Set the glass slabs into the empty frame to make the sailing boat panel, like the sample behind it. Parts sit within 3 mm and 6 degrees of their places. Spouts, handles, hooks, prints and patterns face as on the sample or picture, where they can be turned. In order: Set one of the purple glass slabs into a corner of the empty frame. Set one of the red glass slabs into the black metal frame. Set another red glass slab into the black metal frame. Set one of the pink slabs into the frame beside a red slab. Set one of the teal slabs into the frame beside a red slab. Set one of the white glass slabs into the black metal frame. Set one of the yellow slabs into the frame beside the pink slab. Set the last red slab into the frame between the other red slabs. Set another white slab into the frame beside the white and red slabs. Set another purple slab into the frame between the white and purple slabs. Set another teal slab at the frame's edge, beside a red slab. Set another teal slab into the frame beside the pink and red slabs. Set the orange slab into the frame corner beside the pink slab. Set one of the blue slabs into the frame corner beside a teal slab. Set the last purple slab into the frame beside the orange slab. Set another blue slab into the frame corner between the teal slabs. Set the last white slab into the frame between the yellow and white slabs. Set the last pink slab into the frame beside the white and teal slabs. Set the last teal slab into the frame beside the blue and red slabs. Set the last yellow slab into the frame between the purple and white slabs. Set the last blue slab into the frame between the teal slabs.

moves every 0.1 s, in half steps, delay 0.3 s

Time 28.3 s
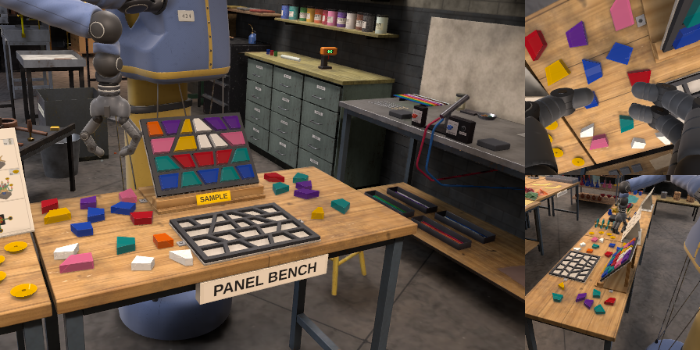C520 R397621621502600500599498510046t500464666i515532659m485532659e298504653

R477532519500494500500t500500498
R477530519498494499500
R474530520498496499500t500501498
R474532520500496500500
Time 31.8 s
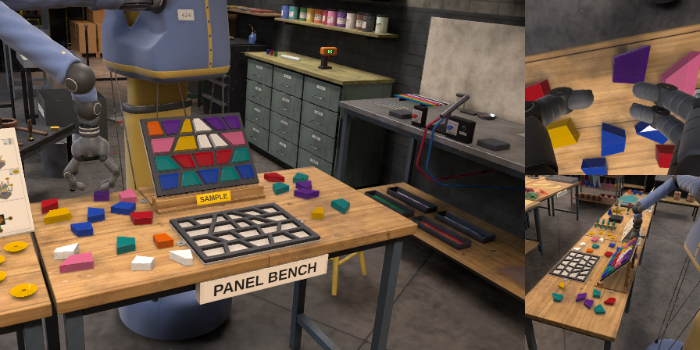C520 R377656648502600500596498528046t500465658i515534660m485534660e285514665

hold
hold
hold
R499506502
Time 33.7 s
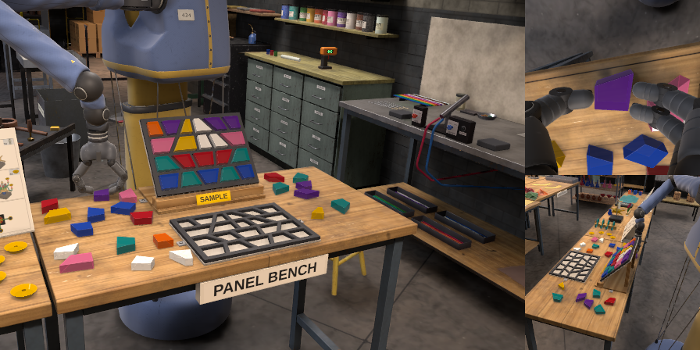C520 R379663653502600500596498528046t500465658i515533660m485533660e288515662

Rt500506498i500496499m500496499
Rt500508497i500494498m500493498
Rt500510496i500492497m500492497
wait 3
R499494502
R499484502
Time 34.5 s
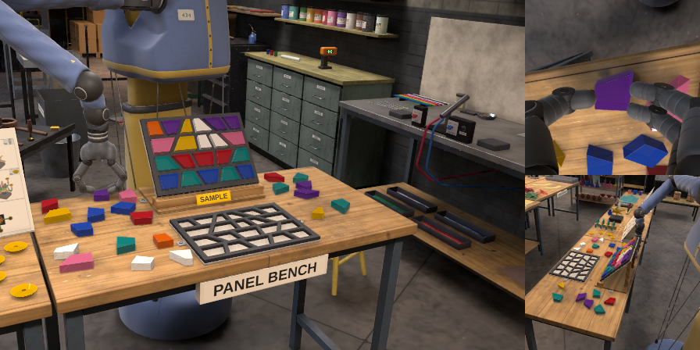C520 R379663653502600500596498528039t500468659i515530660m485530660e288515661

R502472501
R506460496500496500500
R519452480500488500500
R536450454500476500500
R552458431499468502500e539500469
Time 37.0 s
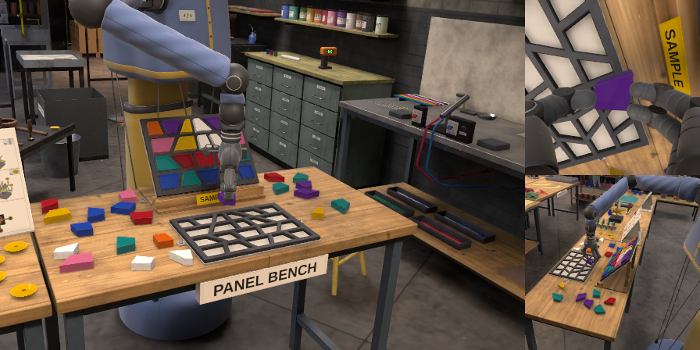C520 R489649630499600501485498599039t500468659i515530660m485530660e393515626

R586512549500466500500
R563512535498472499500
R535510519498482499500
R515504511501492498500
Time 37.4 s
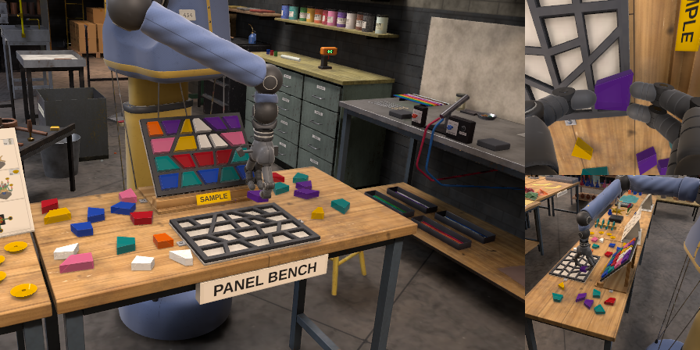C520 R511651641499600502458498591039t500468659i515530660m485530660e416516630

R504500506501498498500
hold
R501496503
hold
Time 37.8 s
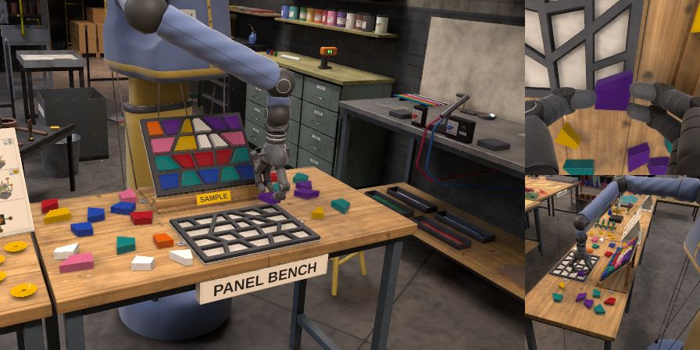C520 R516653643499600501451498587039t500468659i515530660m485530660e421517631

R501498503
R500500500
R498504499
R497508497
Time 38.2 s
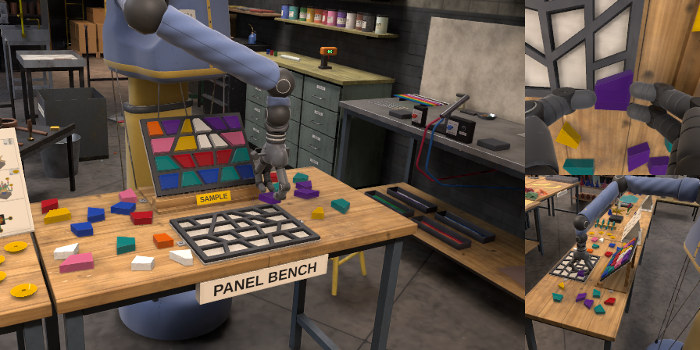C520 R517653643499600501451499587039t500468659i515530660m485530660e422517632

R497510497
R500510496e512506503
R500512496
R499512497
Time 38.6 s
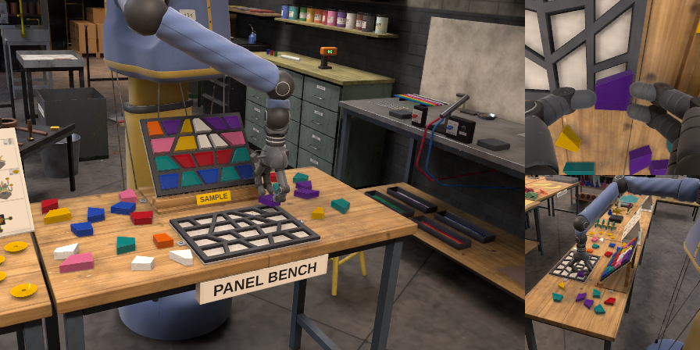C520 R516656642499600501451499587039t500468659i515530660m485530660e421519632

R496512498
R498510499
R499510502
R501508503
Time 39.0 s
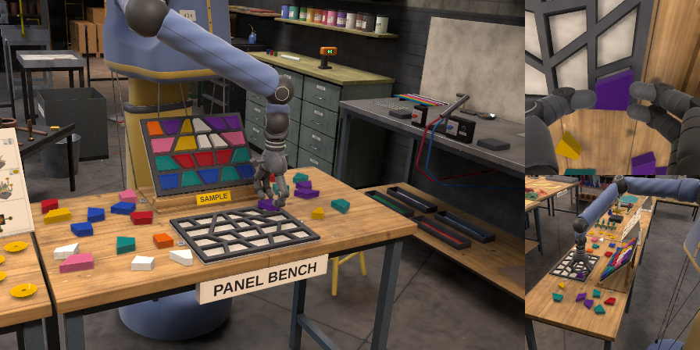C520 R516659641499600501451499587039t500468659i515530660m485530660e422520632

hold
R499498502
hold
hold
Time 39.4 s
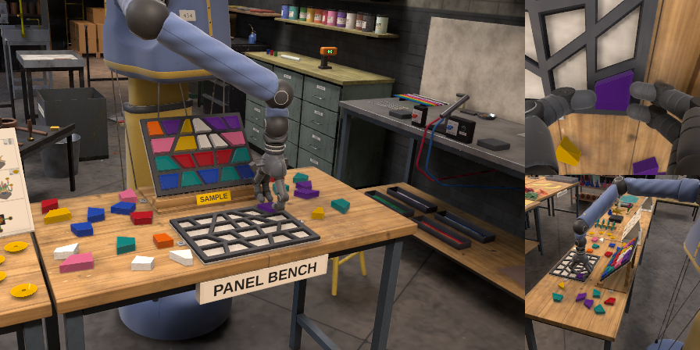C520 R516661641499600501451499587039t500468659i515530660m485530660e423521632

hold
R501498503t500505498i500496499m500496499
R501500503t500499500i500499500m500499500
Rt500498500i500502500m500501500
R499498502t500497500i500503500m500503500
R499488502t500497500
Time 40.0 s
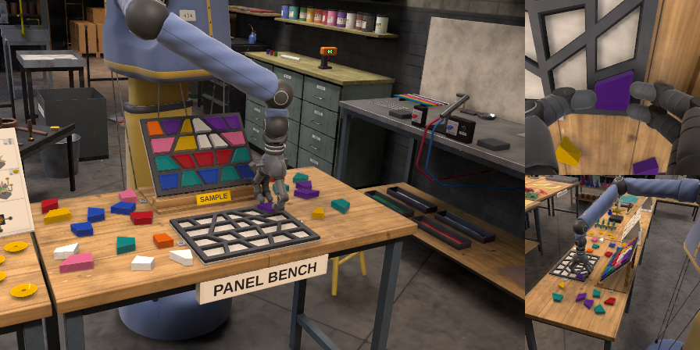C520 R516661641500600501451499587039t500469659i515530660m485530660e423521632

R500478504499502502500t500497500
R505466515500508500500t500499500
R510460532500518500500
R519462558500536500500
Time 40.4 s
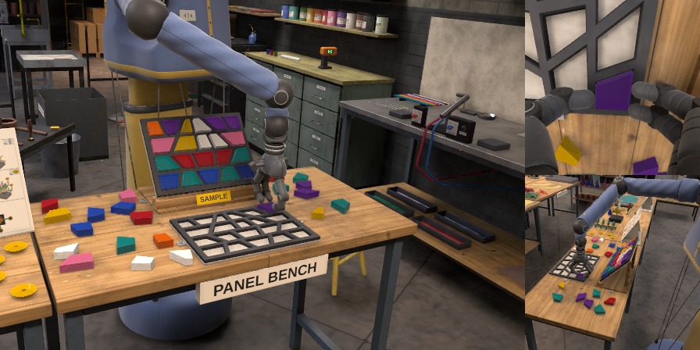C520 R516659641499600501451499587045t500465659i515533660m485533660e422520632

R531468587500550500500
R533480609500558500500e541518515
R529492623500562500500
R522498630500564500500
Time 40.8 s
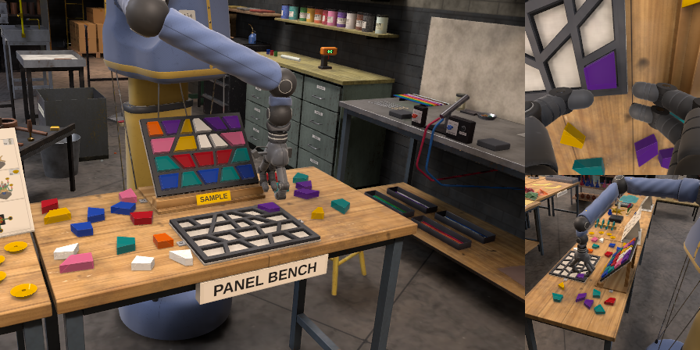C520 R520652652500600501474499597045t500465659i515533660m485533660e424520633

R515498630500562500500
R505498630503562499500
R497500633503562499500e535536521
R487506631500564500500
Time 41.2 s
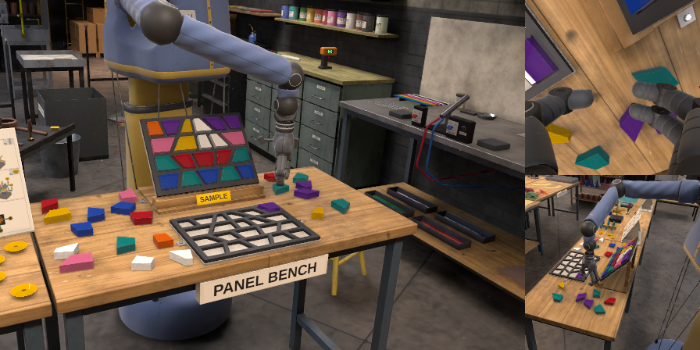C520 R525651678500600500520499598045t500465659i515533660m485533660e434527637

R485508626500562500500e542540528
R478518610502558501500e540518523
R479520587503552499500e542488519
R485518557501536498500e533478514
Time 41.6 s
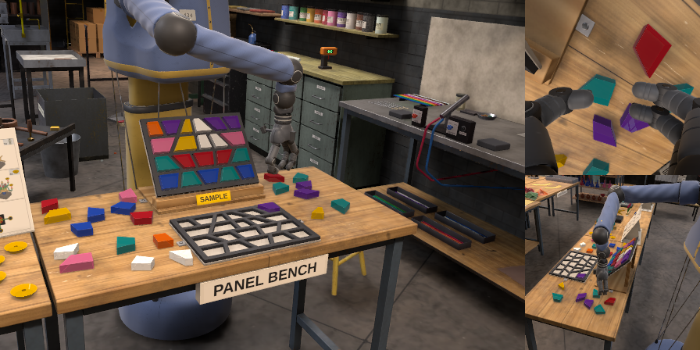C520 R523653708501600500566499575045t500465659i515533660m485533660e442535642

R491512527500518500500e517488507
R495506511502508501500e504496502
R498502504502502501500
hold
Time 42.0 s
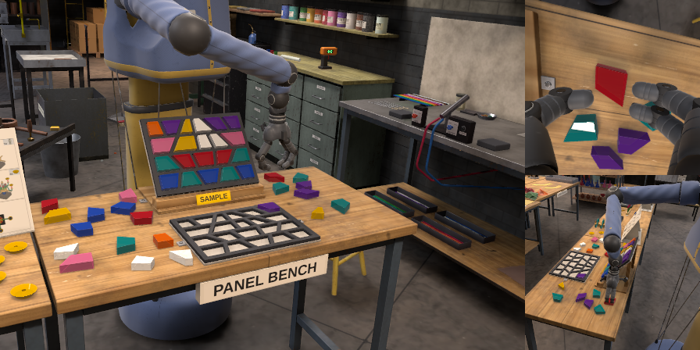C520 R520657718502600500581499559045t500465659i515533660m485533660e450532645

hold
R498504499
R498514495
R498520495
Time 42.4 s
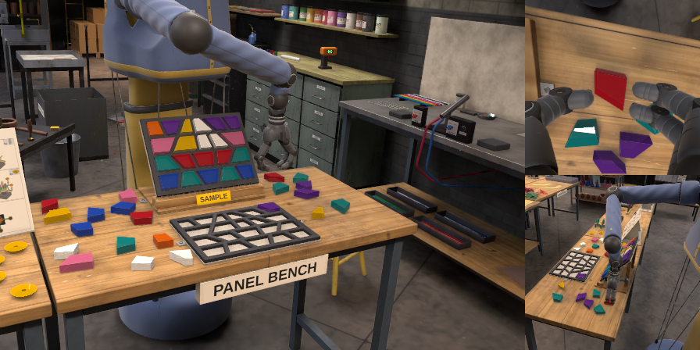C520 R520657718502600501581498558045t500465659i515533660m485533660e451532645

R498520499
R499516502
R501510503
hold
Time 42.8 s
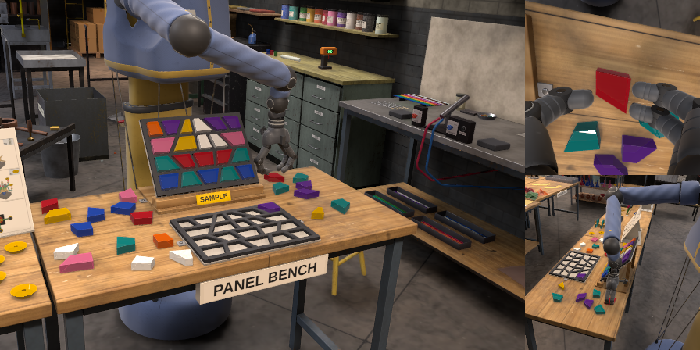C520 R519661717501600501581498558045t500465659i515533660m485533660e449534645

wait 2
Rt500507500i500495500m500495500
Rt500510500
Rt500506500i500495500m500495500
Rt500501499i500499499m500499499
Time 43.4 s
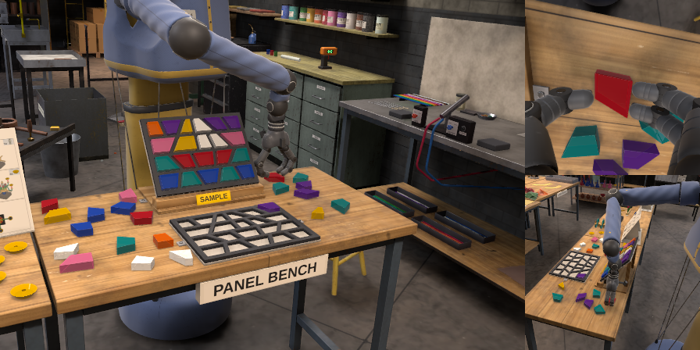C520 R520663717502600501581498558044t500466659i515532660m485532660e449535646

Rt500502497i500497498m500497498
Rt500503497
Rt500505498i500496499m500496499
Rt500506498
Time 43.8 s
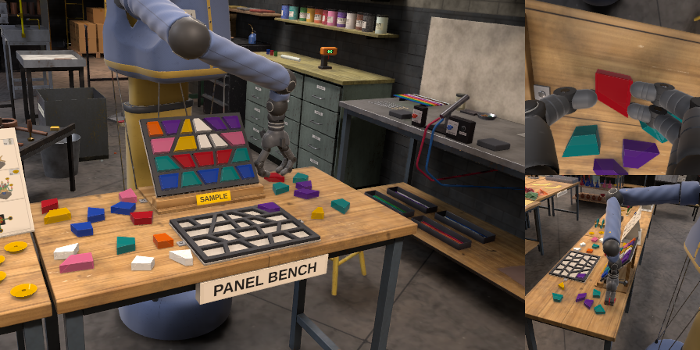C520 R520663717502600501581498558039t500469659i515530660m485530660e449535646

Ri500496499m500496499
Rt500507498i500495499m500495499
R499494502t500507497
R501486503
R502472501500498500500t500508497i500493498m500493498
R504460495500494500500
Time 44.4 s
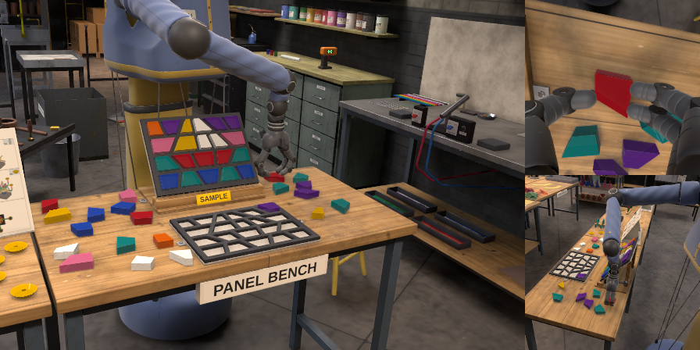C520 R519663717502600501581498558039t500469659i515530660m485530660e449535646

R508454475500486500500t500509496i500492497m500492497
R517454449500474500500e482450482
R527460420499466502500
R531472398499460502500
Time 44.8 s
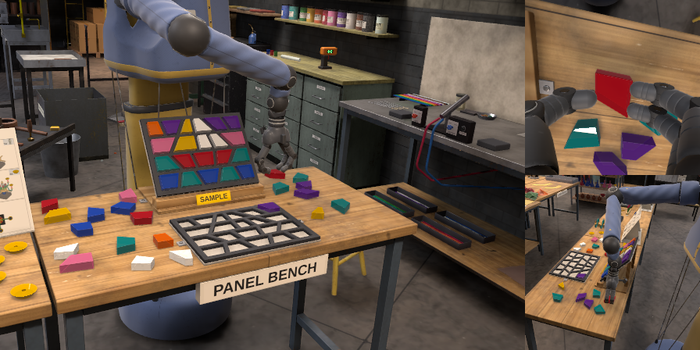C520 R520657715502600501579498561039t500469659i515530660m485530661e448530644

R528484386500458500500
R523492382500458500500e470472483
R517496380498458499500e478468486
R514496378498456499500
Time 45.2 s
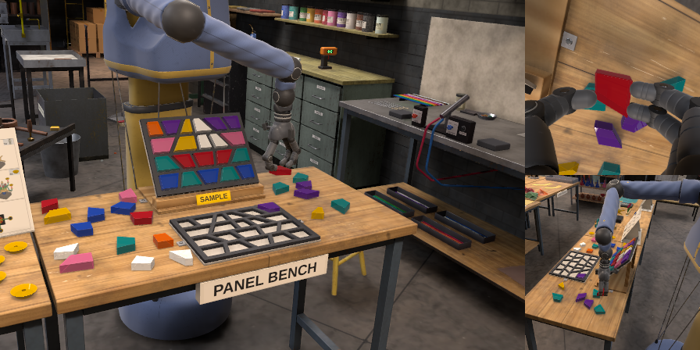C520 R525650697501600501560498580039t500469659i515530660m485530661e442521640

R507496378498456499500
R501494377498458499500
R494496378497458501500
R489496381498456499500e483478493
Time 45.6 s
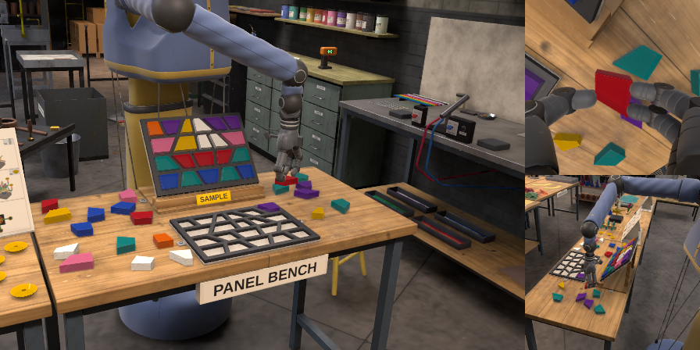C520 R529650667501600502528498596039t500469659i515530660m485530661e437514637

R483494378498456499500e485476494
R476494380498456499500e485480494
R471498382497456501500e490490494
R467500382497458501500e493490495
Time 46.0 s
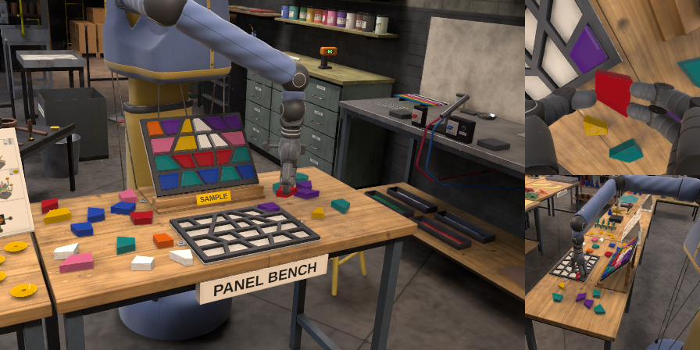C520 R527650643500600502500498600039t500469659i515530660m485530661e432509635

R466504393498460499500e490506494
R467510413498462499500e483528493
R473514439497470501500
R483512467497480501500
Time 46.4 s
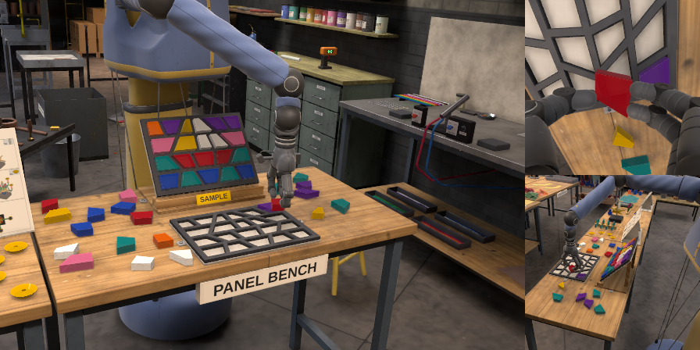C520 R521650617499600502469498595039t500469659i515530660m485530661e429507634

R496504490498490499500
hold
hold
hold
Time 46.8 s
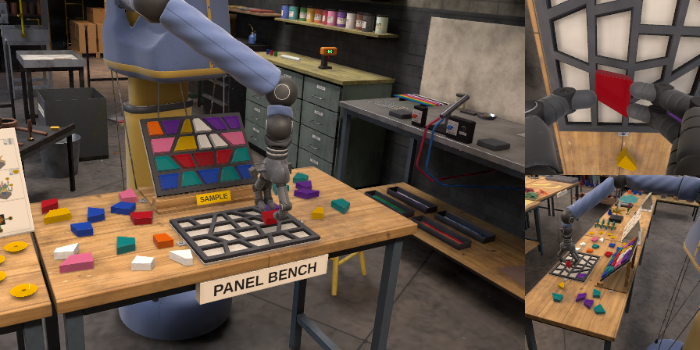C520 R516653605499600502451498587039t500469659i515530660m485530661e428510633

hold
R498504504
R500512504
R500516504
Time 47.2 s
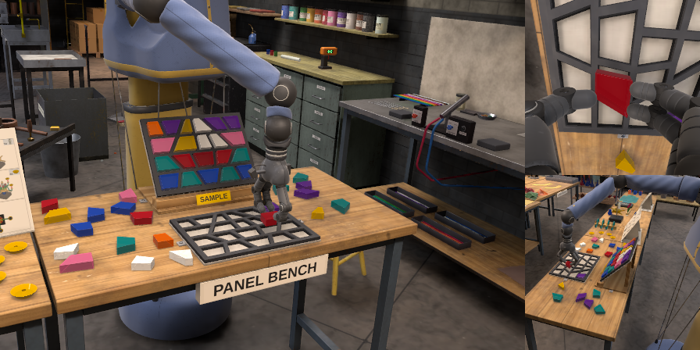C520 R516654605499600501451498587039t500469659i515530660m485530661e427510633

R502516505
R500514504
R498512504
R499510502
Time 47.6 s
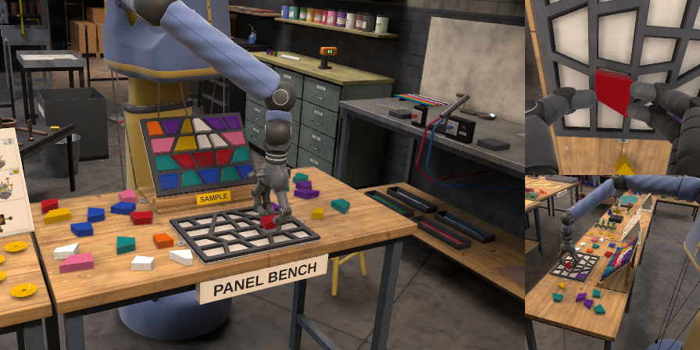C520 R516658606499600502451498587039t500469659i515530660m485530661e428512634

R499508502
hold
hold
hold
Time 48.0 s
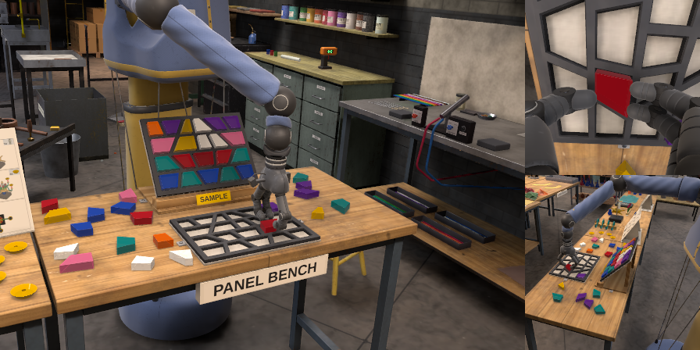C520 R516661606499600502451498587039t500469659i515530660m485530661e429515634

R500498504t500505498i500496498m500495498
Rt500500501i500499500m500499500
Rt500498500i500502500m500502500
R499496502t500497499i500504500m500504500
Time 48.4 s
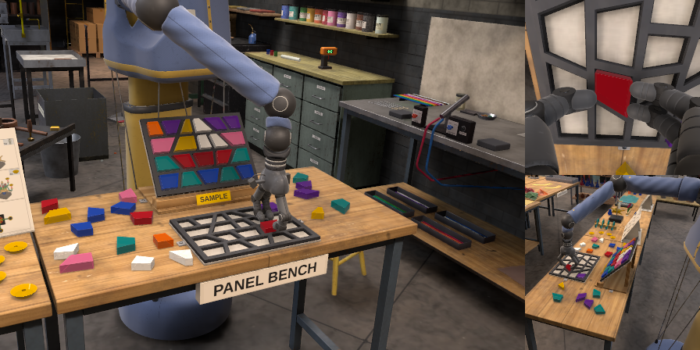C520 R516661606499600501451498587039t500469659i515530660m485530660e429515634

R499488502t500496499
R497476503
R487466505500496500500t500499500
R469462507500490500500e467490486
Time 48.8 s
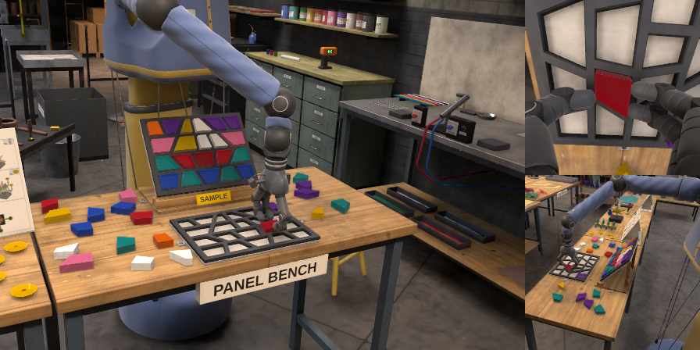C520 R516660606499600501451499587045t500465659i515533660m485533660e429514634

R438462509499482502500e437492478
R407466511499476502500
R384478515502472501500
R370490515502468501500
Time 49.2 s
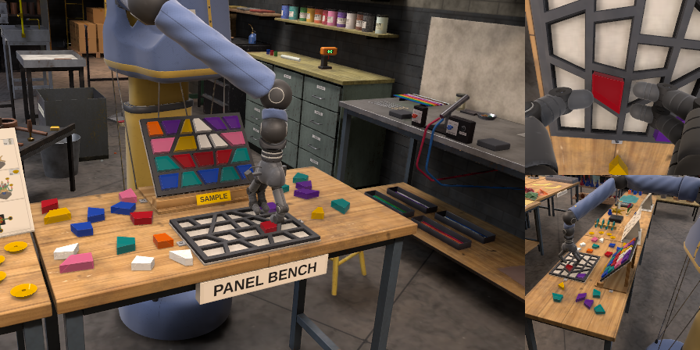C520 R507653607499600500443499582046t500465659i515534660m485534660e419510631

R368496517502468501500
R367498518501468503500e392480490
R365496518501468503500e389478495
R363496517501468503500e385484500
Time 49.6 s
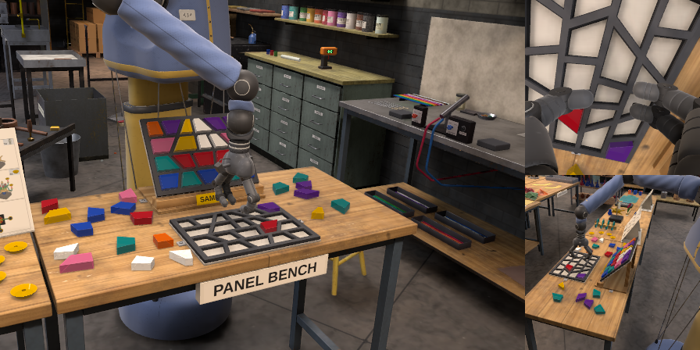C520 R483651610499600501427499569046t500465659i515534660m485534660e395504626

R363496517502468501500e383486506
R365496518502470501500
R365498518501470503500
R363498517501468503500
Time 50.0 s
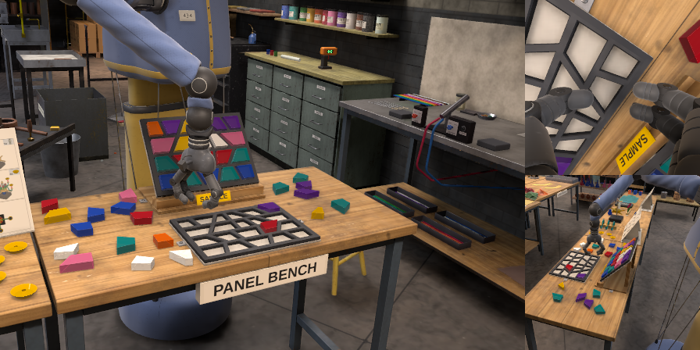C520 R454651613499600500413499549046t500465659i515534660m485534660e368499627

R368498517499468502500e377500529
R365496518499470502500e379502536
R363496517501470503500e373508545
R365498518501468503500e375518552
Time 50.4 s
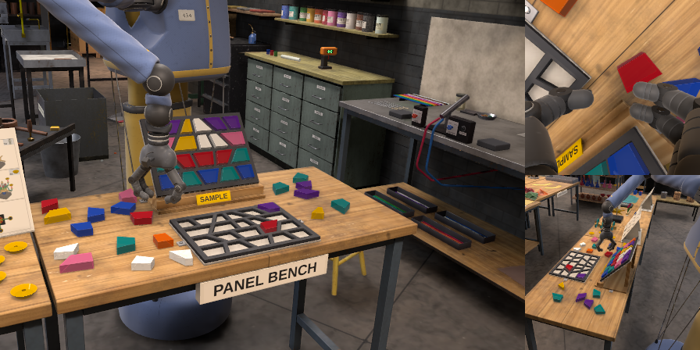C520 R425651617499600500404499527046t500465659i515534660m485534660e341498632

R369496517501470503500e373522560
R374496517501472503500e374532569
R384498515499474502500e386538572
R392498516499474502500
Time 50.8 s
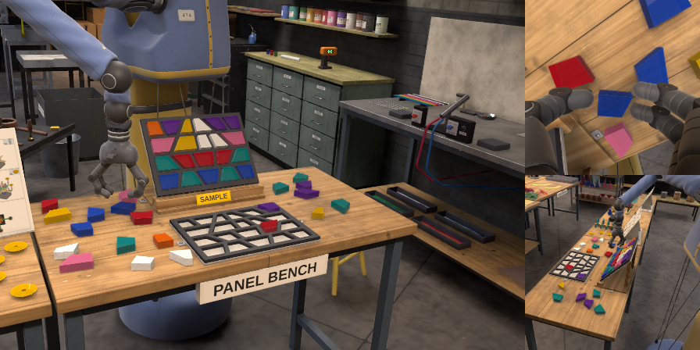C520 R396651620499600500400499504046t500465659i515534660m485534660e312501644

R396498515501476503500
R390504515501474503500
R388508514499474502500
R394514515499474502500
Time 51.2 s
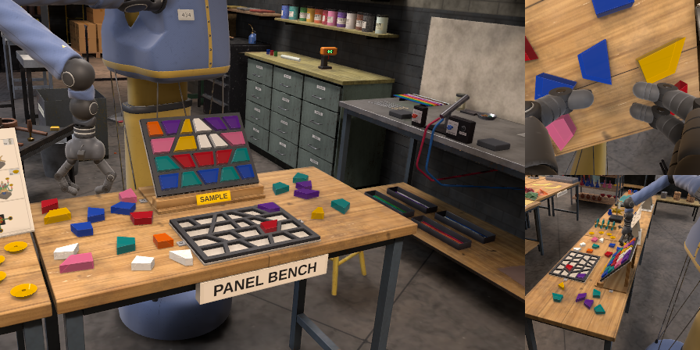C520 R369651623499600500402499483046t500465659i515534660m485534660e287512662

R408520514499474502500
R440518510499482502500e471508538
R470512505499490502500e492492510
R490504502
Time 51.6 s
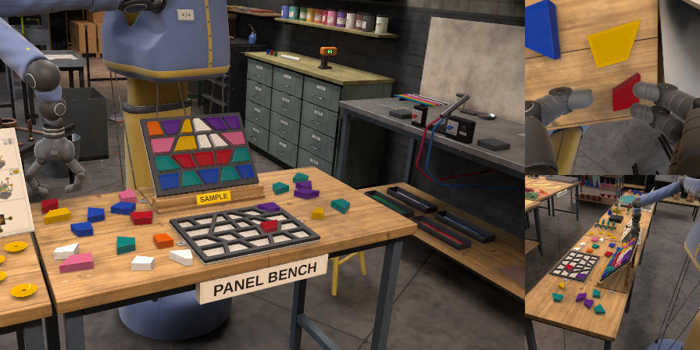C520 R348655626499600499407499464046t500465659i515534660m485534660e270523682

hold
hold
R502500505
R503504508e510488487
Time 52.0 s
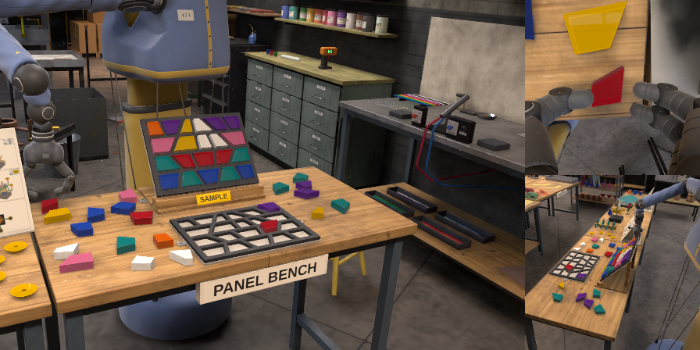C520 R346657626499600499408498461046t500465659i515534660m485534660e268522684

R507510509500498500500e511484483
R506514511e511488485
R504516510e511488485
R502516505e511488485
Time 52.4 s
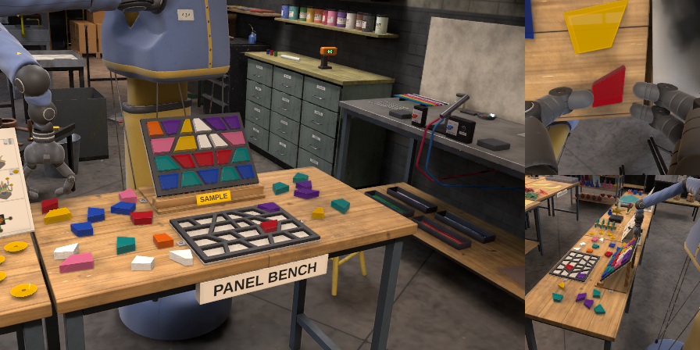C520 R346658627498600499408498461046t500465659i515534660m485534660e270520682

R501512503e513490484
R501508503e509494489
Re505496493
R500498504
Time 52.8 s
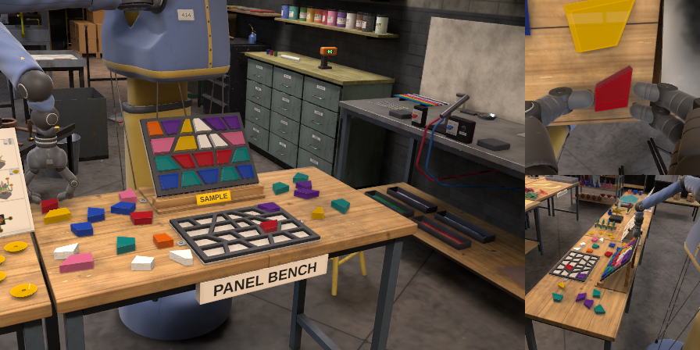C520 R347662628498600499408498461046t500465659i515534660m485534660e272518679

hold
hold
Rt500503500i500496500m500495500
Rt500510500i500490500m500490500
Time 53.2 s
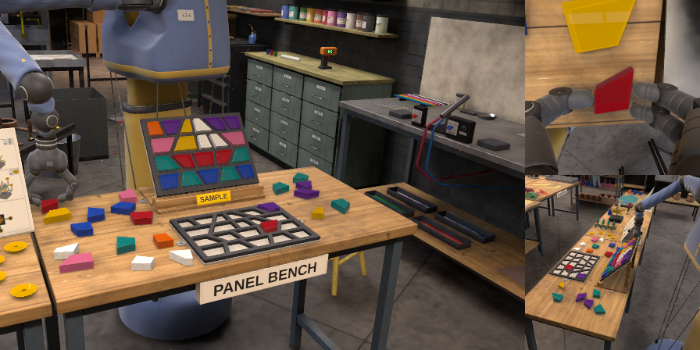C520 R347663628498600499408498461046t500465659i515534660m485534660e272517679

Rt500501499i500498499m500498499
Rt500503500i500498500m500499500
Rt500503498i500497498m500497498
Rt500507498i500494498m500494498
Rt500510496i500491497m500491497
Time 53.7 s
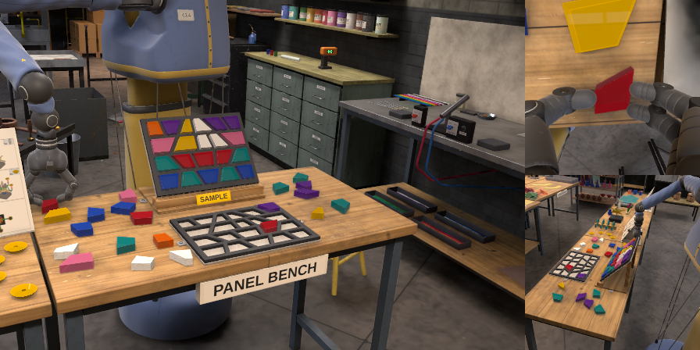C520 R347663628498600499408498461039t500468659i515530660m485530660e272517679

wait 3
R501496503
R501488503e505490493
R501478503
R506466502500502500500
R519454497500506500500e502488494
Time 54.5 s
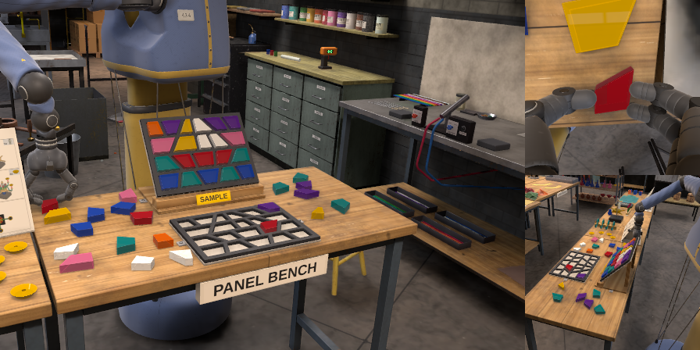C520 R347662628499600499408498461039t500468659i515530660m485530660e272516679

R542452492500516500500e521488474
R572456484500526500500e541494452
R599466474500532500500
R614478469500534500500
